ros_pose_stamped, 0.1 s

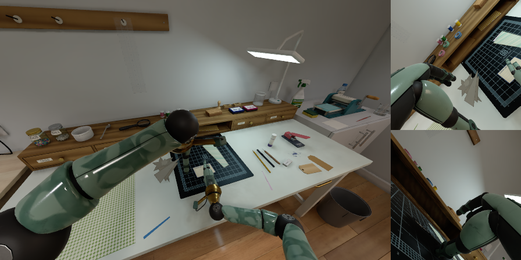R 517 -207 800, 77 -24 -59, 59 -8 80, 39, tips 12 9 107, 12 83 105, 5 37 62. L 416 -77 1035, 0 0 -100, -100 0 0, 81, tips 13 10 103, 18 -89 104, 3 -89 105. Camera 140 -30 1329, 78 -25 -57, -31 -95 0
right_pose: {position: {x: 0.5171, y: -0.2069, z: 0.8005}, orientation: {x: 0.692, y: 0.563, z: 0.249, w: 0.377}}
right_gripper: {position: 0.0388}
right_thumb: {thumb_x: 0.0124, thumb_y: 0.0086, thumb_z: 0.1068}
right_index: {index_x: 0.0124, index_y: 0.0833, index_z: 0.1053}
right_middle: {middle_x: 0.0055, middle_y: 0.0367, middle_z: 0.0617}
left_pose: {position: {x: 0.4160, y: -0.0771, z: 1.0348}, orientation: {x: -0.708, y: 0.707, z: 0.001, w: 0.000}}
left_gripper: {position: 0.0806}
left_thumb: {thumb_x: 0.0127, thumb_y: 0.0103, thumb_z: 0.1033}
left_index: {index_x: 0.0178, index_y: -0.0890, index_z: 0.1043}
left_middle: {middle_x: 0.0035, middle_y: -0.0895, middle_z: 0.1053}

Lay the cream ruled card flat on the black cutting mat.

right_pose: {position: {x: 0.4990, y: -0.2066, z: 0.7993}, orientation: {x: 0.693, y: 0.564, z: 0.246, w: 0.375}}
right_gripper: {position: 0.0645}
right_thumb: {thumb_x: 0.0134, thumb_y: -0.0164, thumb_z: 0.1008}
right_index: {index_x: 0.0125, index_y: 0.0889, index_z: 0.1035}
right_middle: {middle_x: 0.0055, middle_y: 0.0367, middle_z: 0.0628}
left_pose: {position: {x: 0.4159, y: -0.0770, z: 1.0346}, orientation: {x: -0.707, y: 0.707, z: 0.001, w: 0.001}}
